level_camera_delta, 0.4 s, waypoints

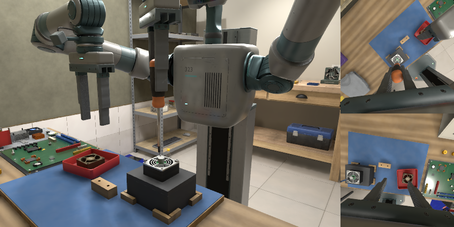R -197 156 626, 0 100 0, -77 0 64, 74. L -24 58 518, 1 100 -1, -33 1 95, 29. Base. Camera 340, 0 23 97, 100 0 0

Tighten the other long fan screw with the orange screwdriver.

R500500500500501500500 L476502500499389501471 B501500500
